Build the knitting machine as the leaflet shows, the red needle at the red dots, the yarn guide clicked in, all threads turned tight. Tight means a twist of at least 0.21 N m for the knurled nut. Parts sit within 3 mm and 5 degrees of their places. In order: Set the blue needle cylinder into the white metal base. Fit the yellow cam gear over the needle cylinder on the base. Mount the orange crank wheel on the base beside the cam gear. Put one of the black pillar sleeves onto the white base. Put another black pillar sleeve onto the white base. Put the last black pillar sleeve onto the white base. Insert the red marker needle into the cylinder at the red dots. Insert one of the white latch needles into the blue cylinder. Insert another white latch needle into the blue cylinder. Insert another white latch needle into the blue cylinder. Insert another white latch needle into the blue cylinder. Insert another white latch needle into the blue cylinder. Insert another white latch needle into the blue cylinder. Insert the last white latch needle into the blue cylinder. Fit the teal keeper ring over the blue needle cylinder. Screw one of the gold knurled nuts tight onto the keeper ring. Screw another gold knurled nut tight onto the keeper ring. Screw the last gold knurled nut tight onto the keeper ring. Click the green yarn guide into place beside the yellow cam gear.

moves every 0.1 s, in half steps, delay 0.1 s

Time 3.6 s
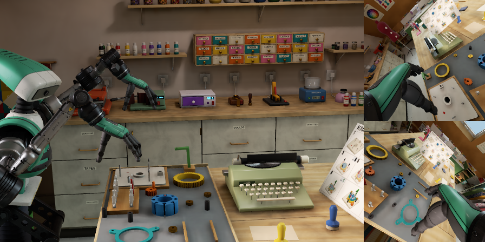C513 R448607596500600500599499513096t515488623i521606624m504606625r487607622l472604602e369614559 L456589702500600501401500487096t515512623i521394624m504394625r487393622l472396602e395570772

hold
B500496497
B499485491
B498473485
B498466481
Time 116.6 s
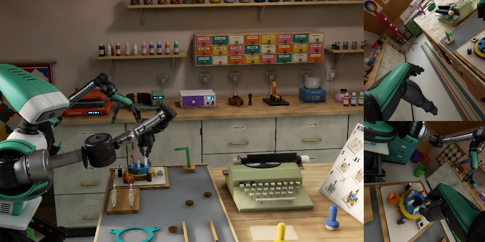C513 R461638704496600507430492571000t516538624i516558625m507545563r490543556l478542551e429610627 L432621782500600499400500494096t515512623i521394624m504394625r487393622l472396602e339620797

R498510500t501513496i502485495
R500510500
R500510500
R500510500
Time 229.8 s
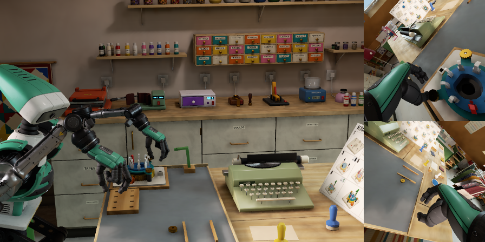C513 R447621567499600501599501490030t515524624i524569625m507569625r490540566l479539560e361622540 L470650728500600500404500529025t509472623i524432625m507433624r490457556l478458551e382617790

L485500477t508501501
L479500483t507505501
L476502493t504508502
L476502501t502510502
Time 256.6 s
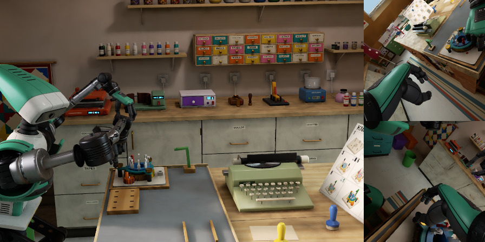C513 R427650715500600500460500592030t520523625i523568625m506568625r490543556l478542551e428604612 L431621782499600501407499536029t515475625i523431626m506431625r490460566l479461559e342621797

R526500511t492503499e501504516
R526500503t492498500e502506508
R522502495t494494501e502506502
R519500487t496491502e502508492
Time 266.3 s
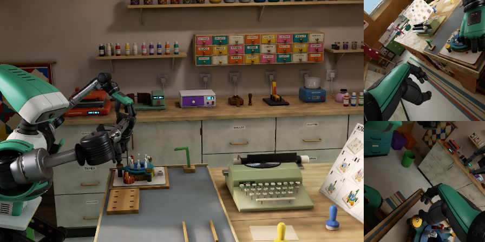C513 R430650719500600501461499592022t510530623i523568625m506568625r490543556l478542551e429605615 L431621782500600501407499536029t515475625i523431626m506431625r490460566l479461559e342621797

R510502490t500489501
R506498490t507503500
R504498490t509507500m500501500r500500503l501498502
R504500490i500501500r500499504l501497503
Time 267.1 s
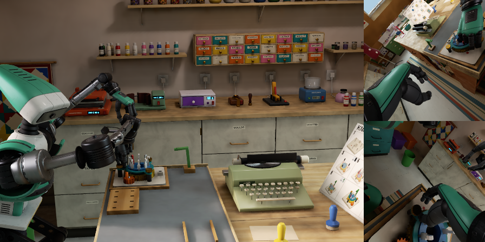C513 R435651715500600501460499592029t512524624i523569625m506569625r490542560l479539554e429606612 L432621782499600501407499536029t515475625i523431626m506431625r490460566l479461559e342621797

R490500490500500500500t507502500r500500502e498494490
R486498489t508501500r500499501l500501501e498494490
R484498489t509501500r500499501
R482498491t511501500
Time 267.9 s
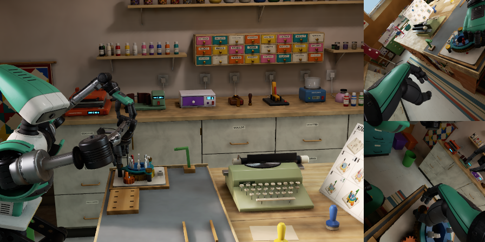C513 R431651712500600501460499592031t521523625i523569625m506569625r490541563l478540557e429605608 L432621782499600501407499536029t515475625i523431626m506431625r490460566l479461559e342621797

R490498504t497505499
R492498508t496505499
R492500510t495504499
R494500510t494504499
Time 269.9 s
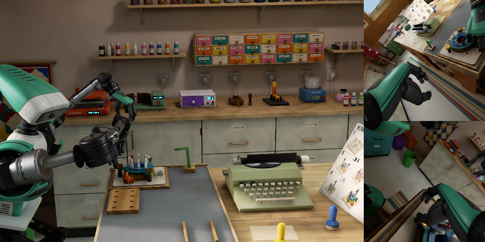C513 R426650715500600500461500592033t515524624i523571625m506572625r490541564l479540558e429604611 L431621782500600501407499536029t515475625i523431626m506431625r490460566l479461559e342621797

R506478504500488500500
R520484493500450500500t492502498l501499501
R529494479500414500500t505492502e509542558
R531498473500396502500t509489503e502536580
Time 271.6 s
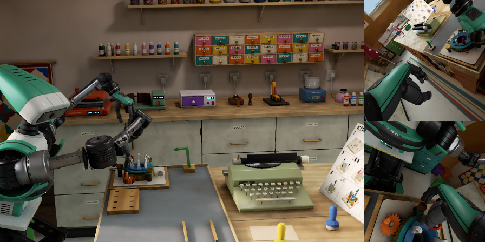C513 R433651710500600501407500537035t515522624i523572625m506572625r490541566l479539560e429612628 L432621782499600501407499536029t515475625i523431626m506431625r490460566l479461559e342621797

Rt500502500i500499500m500498500
Rt500508500i500493500m500492500
Rt500511500i500489500m500489500
Rt500502500i500499500m500499500
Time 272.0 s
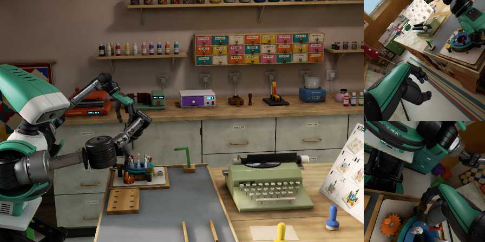C513 R433651710500600501407500537026t515526624i523567625m506567625r490541566l479539560e429612627 L432621782499600501407499536029t515475625i523431626m506431625r490460566l479461559e342621797

R500500500t501511497i499496499m500495498r500500498l500501498
Rt503524491i498490496m499489494r500500497l500500497
R500500500500504500500t504531487i498484495m499485493r500500497l501500497
R500498500500516500500r500500497l501501498
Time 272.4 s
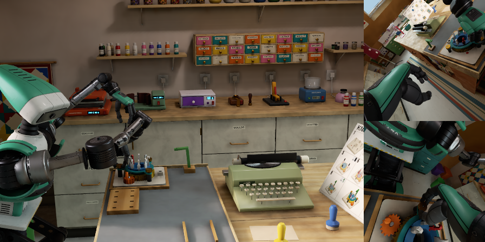C513 R433651710500600501407500537019t515531623i523565625m506564624r490541563l479539557e429612627 L432621782499600501407499536029t515475625i523431626m506431625r490460566l479461559e342621797

R498498500500528500500t504530488i498483495m499485494r500500497l501501498
R498498500500534500500r500500497l500500498
R500498500500534500500t506530487r500500497l500500498e502490464
R500498500500536500500t508531487l500500498
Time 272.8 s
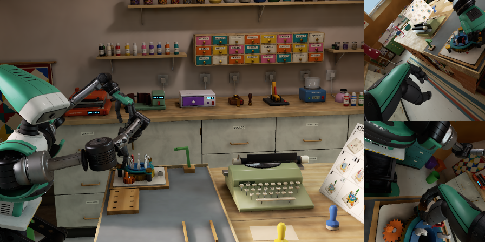C513 R433651710500600500416500555017t511531623i524564625m505564624r490540560l479540554e430612622 L432621782499600501407499536029t515475625i523431626m506431625r490460566l479461559e342621797

R500500502500536500500r500501497l500501498
R500498502502536500500
R500498502502536500500t510531487l500501499
R500498500500536500500e495480468
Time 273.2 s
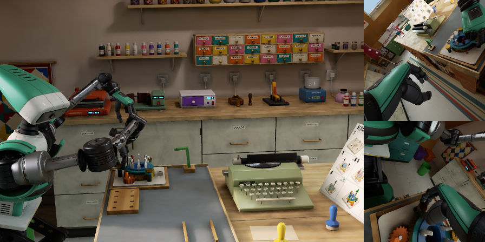C513 R433651710500600501433500575017t510531623i524563625m505564624r490541557l478541552e430610615 L432621782499600501407499536029t515475625i523431626m506431625r490460566l479461559e342621797

R500498502500536500500t511531486r500501499l500501499
R500500502500536498500
R500498500500536498500
R502498500500536500500t513531486r499501499
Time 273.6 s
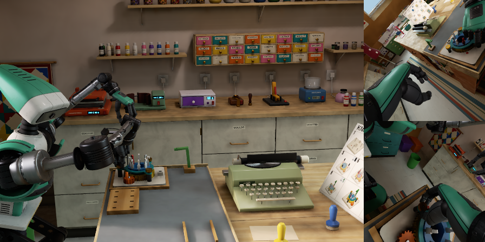C513 R433651710500600500455500589017t510531623i524563625m505564625r490542556l478542551e429606609 L432621782499600501407499536029t515475625i523431626m506431625r490460566l479461559e342621797

R502498502500534500500e491472484
R502498502500526500500
R500498502500518500500
R500498500500514500500t515532486i497485494
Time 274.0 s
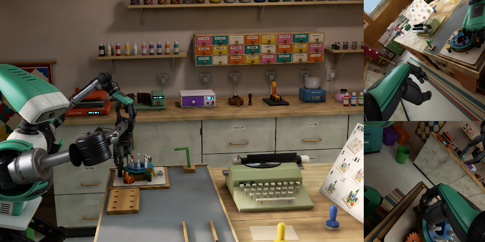C513 R433650710500600500474500597017t510531623i524563625m505564625r490543556l478542551e427602605 L432621782499600501407499536029t515475625i523431626m506431625r490460566l479461559e342621797

R500498500500514500500
R500498500500514498500
R498498500500512498500
Rt516531486i496483493
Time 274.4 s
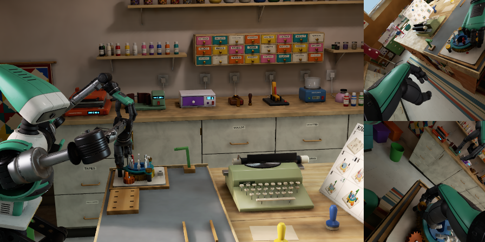C513 R433650710500600501483499599016t510532623i525564625m505562624r490543556l478542551e426600604 L432621782499600501407499536029t515475625i523431626m506431625r490460566l479461559e342621797

hold
hold
R496498502500490500500t509517495i497491497m501494498 L515494489502508500500t500501500i501499500m500498501
R496496502500476500500t499500500i500500501m500499500 L533490475502516498500
R496496502500470500500t500499500i500501500m500501500 L560500455504528496500m500499500
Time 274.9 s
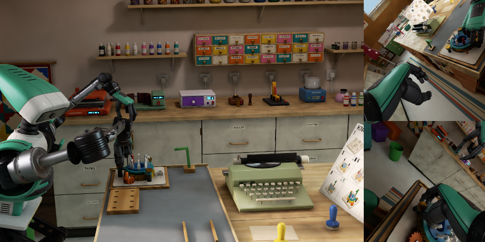C513 R433650710500600501483499599016t510532623i525564625m505562624r490543556l478542551e427600604 L432621782499600501407499536029t515475625i523431626m506431625r490460566l479461559e344620797

R496498500500468500500t500499500i500502500m500502500e507518516 L581510440506538496500t500501500
R496500500500468500500t500499499i500502499m500502499 L593516432508544494500
R498496500500472500500i500503500m500502500 L595518430506546494500
R500478498500482500500t501498499m500503500 L595518430506546492500
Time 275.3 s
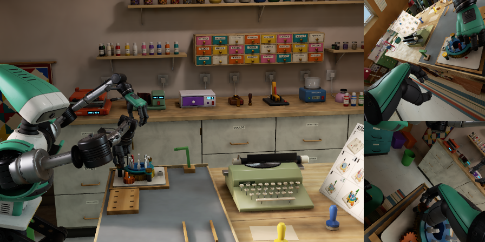C513 R433650710500600501459499591023t509528624i525566625m505565624r490543556l478542551e428605607 L449622770503600505420499560032t515477625i524430626m506430625r490460566l479461559e360616796

R500460492500496500500m500502500 L595518430506546492500
R504460452500514500500t501497500r500499501l500499501e488476451 L595516430504544490500
R508468410500528500500t503498501m501501500r500499502l500500503e476474403 L593516430504544490500e594486450
R511474386500536500500t503499501i499501500r500500505l500499504e463480380 L593516428504546490500
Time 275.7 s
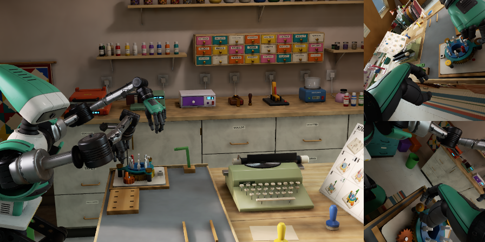C513 R433644706501600501456499590027t510526623i525568625m505567624r490542556l478542551e428603604 L470626755510599507445499584032t515477625i524430626m506430625r490460566l479461559e382614789

R511478382500538502500t503500501m501502501r500499504l501497504e453488382 L595514430504546490500
R509480384498536502500t502500501r500499506l501498505e445494389 L593516434502544490500
R509480388498536502500r500499505e438498399 L587518440500540490500
R509478388498536500500r500499504 L564522455500530492500
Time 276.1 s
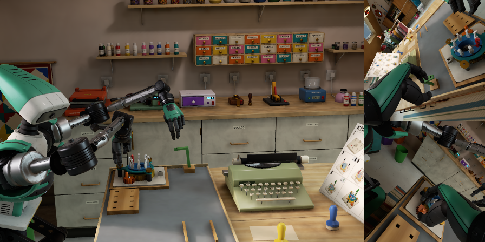C513 R436639681500600501482499598029t514524624i524569625m506569625r490541562l478539557e418600579 L491629740518598505476499597032t515477625i524430626m506430625r490460566l479461559e403611773

R511476386498536500500t501500500r500500502l501500501 L541522470502520494500
R509480384498536500500r500500501 L519516487502510496500
R509478384498536500500l500500501e417520428
R511478386498536502500e417524436 L500500502
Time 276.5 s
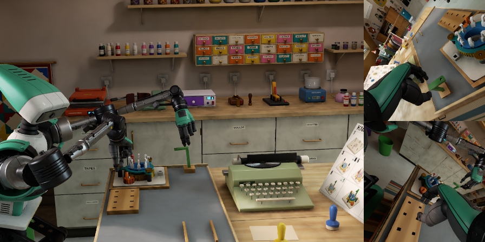C513 R438635657501600501509499600030t515524624i524569625m506569625r490540566l479539559e402603559 L501634732522598502493499600032t515477625i524430626m506430625r490460566l479460559e414610758

R511476386498536502500e424528451
R511476384498536500500e424532457
R511478382498536500500
R511478382498538502500
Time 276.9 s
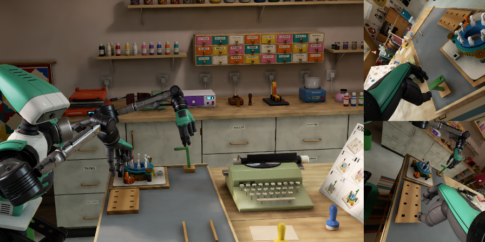C513 R440630635500600501532499595030t515524624i524569625m506569625r490540566l478539560e385610547 L502634733522597502493499600032t515477625i524430626m506430625r490460566l479460559e414610758

R513478384498538502500
R513476384498536500500
R513476382498536500500
R513476382498536500500
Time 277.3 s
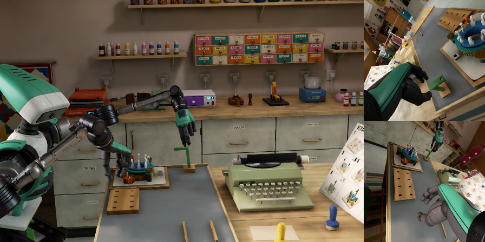C513 R443625607500600501560499580030t515524624i524569625m506569625r490540566l478539560e371617542 L502634733522597502493499600032t515477625i524430626m506430625r490460566l479460559e414610758

R513478382498538502500
R513478382498538502500
R513478386498536500500
R510492410498528500500
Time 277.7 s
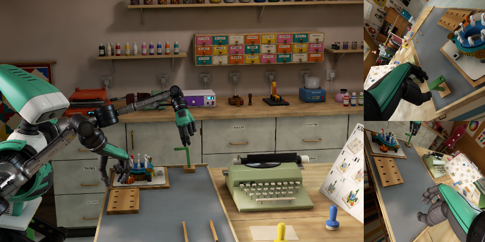C513 R446621582500600501580500561030t515524624i524569625m506569625r490540566l478539560e364621541 L501634733522597502493499600032t515477625i524430626m506430625r490460566l479461559e414610758

R507506440498518500500
R503506470498508500500
hold
hold
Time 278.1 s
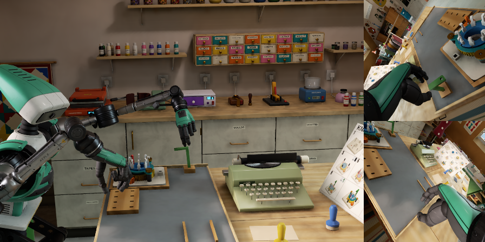C513 R447621568500600501588500548030t515524624i524569625m506569625r490540566l478539560e361622540 L501634733522597502493499600032t515477625i524430626m506430625r490460566l479460559e414610758

hold
hold
R500500500
L500498498
hold
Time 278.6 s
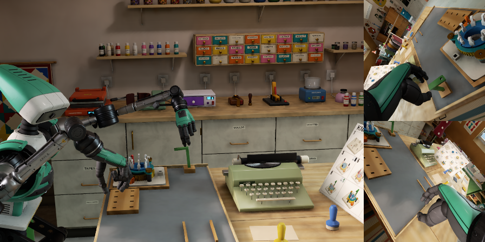C513 R447621567500600500588500548030t515524624i524569625m506569625r490540566l478539560e362622540 L502634733522597502493499600032t515477625i524430626m506430625r490460566l479460559e414610758

hold
hold
L498510500500502498500
L496522500
L496530500500502498500
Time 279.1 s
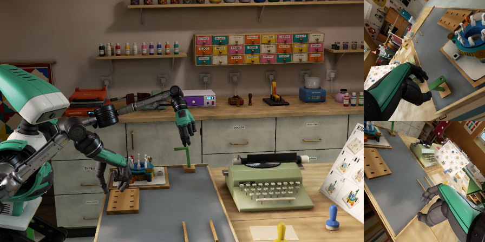C513 R447621567500600500588500548030t515524624i524569625m506569625r490540566l478539560e362622540 L501634732523597502494499600032t515477625i524430626m506430625r490460566l479460559e413610758

L498526500
L498516500
hold
hold
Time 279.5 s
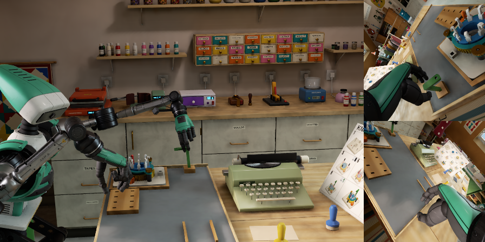C513 R447621568500600500588500548030t515524624i524569625m506569625r490540566l478539560e362622540 L501640732524597502495499600032t515477625i524430626m506430625r490460566l479460559e412614762

Lt500496500i500504500m500503500
Lt500494500i500506500m500505500
Lt500494500i500506500m500505500
Lt500495500i500506500m500505500
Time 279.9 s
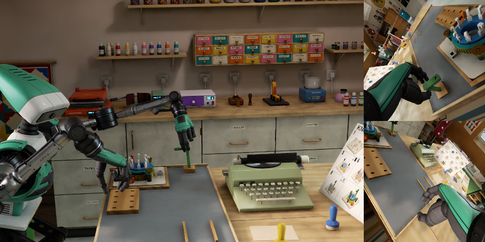C513 R447621568500600500588500548030t515524624i524569625m506569625r490540566l478539560e362622540 L501640732524597502495499600023t515472625i524434626m506434625r490460566l479461559e412614762

Lt500495500i500506500m500505500
Lt500495500i500506500m500505500
Lt500500499i499501500m500505500
Lt501493498i499504499m500502499
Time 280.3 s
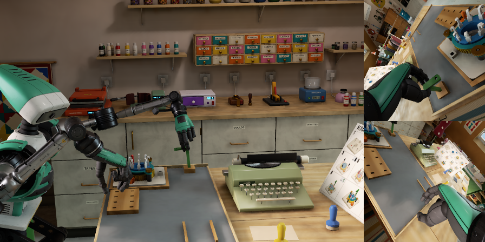C513 R447621567500600500588500548030t515524624i524569625m506569625r490540566l478539560e362622540 L501640732524597502495499600015t515469625i525439626m506439626r490460566l479460559e412614762

Lt502482494i498509497m500506497r500500498l500500499
Lt503472490i498514495m499510495r500500497l500500497
Lt503471488i497515494m499512494
Li497516494m499513494r500500497l501500498
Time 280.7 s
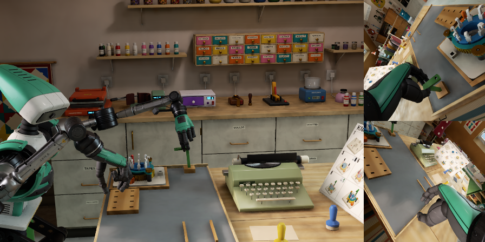C513 R447621567500600500588500548030t515524624i524569625m506569625r490540566l478539560e362622540 L501640732524597502495499600012t515467624i524440626m506440625r490460564l479460557e412614762

Lr500500497l501499498
Ll501499498
Lr500500497l500500498
L500496500l500500498
L500478500r500499497l500500498
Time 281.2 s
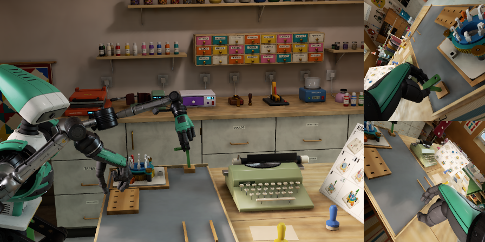C513 R447621567500600500588500548030t515524624i524569625m506569625r490540566l478539560e362622540 L501640732524597502495499600012t515467624i524440626m505440625r490460560l479460554e412614762

L496456498
L481444487500500502500
L461444474r499499499l500499499
L436462455500500504500e468494549
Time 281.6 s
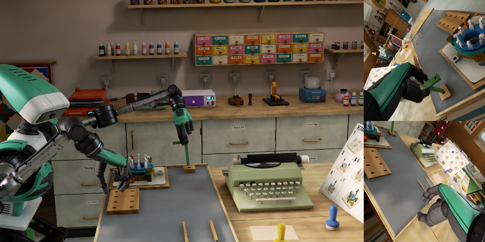C513 R447621567500600500588500548030t515524624i524569625m506569625r490540566l478539560e362622540 L498631730523597502494499600012t515467624i524440626m505440625r490459557l479460552e412611761

L413482438500500506500e459504560
L403494432500500508500r500499499l500499499e460510554
L407498434498500508500e466510543
L430508449498500508500e475508529
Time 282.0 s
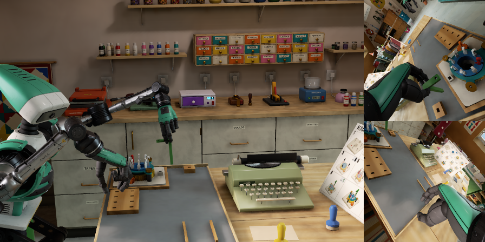C513 R447621568500600500588500548030t515524624i524569625m506569625r490540566l478539560e362622540 L480627717519598502494499600012t515467624i524440626m505440625r490458556l478458551e404611772

L457516468
L481512485
hold
L498500500498500502500
